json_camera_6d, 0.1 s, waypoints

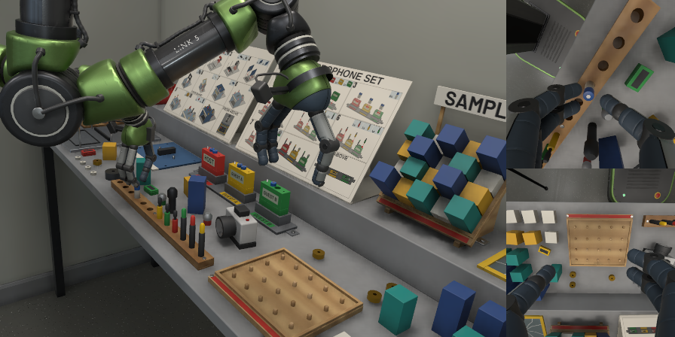R 59 -6 666, -8 93 36, -68 -31 66, 83, tips 0 -50 145, 12 50 147, -12 50 147. L -279 23 1082, -10 94 32, 44 -25 86, 21, tips 0 20 145, 12 -18 146, -12 -19 146. Base. Camera 501, 8 -93 -36
{"right": {"position": [0.059, -0.006, 0.666], "rotation": [-0.728, 0.191, -0.659, -0.681, -0.312, 0.662], "gripper": 0.083, "thumb": [0.000, -0.050, 0.145], "index": [0.012, 0.050, 0.147], "middle": [-0.012, 0.050, 0.147]}, "left": {"position": [-0.279, 0.023, 1.082], "rotation": [-0.895, -0.223, 0.387, 0.436, -0.249, 0.865], "gripper": 0.021, "thumb": [0.000, 0.020, 0.145], "index": [0.012, -0.018, 0.146], "middle": [-0.012, -0.019, 0.146]}, "base": [0.000, 0.000, 0.000]}

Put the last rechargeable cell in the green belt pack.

{"right": {"position": [0.059, -0.006, 0.666], "rotation": [-0.728, 0.191, -0.659, -0.681, -0.312, 0.662], "gripper": 0.083, "thumb": [0.000, -0.049, 0.145], "index": [0.012, 0.050, 0.147], "middle": [-0.012, 0.050, 0.147]}, "left": {"position": [-0.279, 0.033, 1.086], "rotation": [-0.898, -0.218, 0.381, 0.429, -0.253, 0.867], "gripper": 0.022, "thumb": [0.000, 0.020, 0.145], "index": [0.012, -0.018, 0.146], "middle": [-0.012, -0.019, 0.146]}, "base": [0.000, 0.000, 0.001]}
